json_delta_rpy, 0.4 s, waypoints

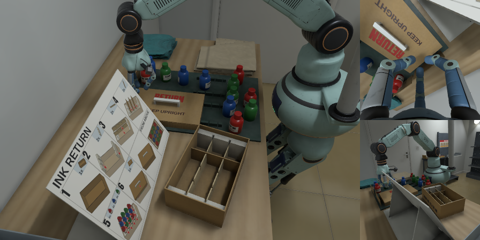R 588 177 135, -2 0 -100, 97 25 -2, 23, tips 0 -19 147, 17 10 146, -17 10 147. Base. Camera 304 931 732, 13 -71 -69, -98 -17 -1

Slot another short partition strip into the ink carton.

{"arm": {"position": {"x": 73.8, "y": -35.1, "z": -10.2}, "rotation": {"roll": 0.0, "pitch": -0.5, "yaw": -13.8}, "thumb": {"thumb_x": 0.0, "thumb_y": -0.1, "thumb_z": 0.0}, "index": {"index_x": 0.2, "index_y": 0.0, "index_z": 0.0}, "middle": {"middle_x": -0.1, "middle_y": 0.0, "middle_z": 0.0}}, "base": {"forward": -0.1, "left": 0.0, "turn_left": 0.0}}
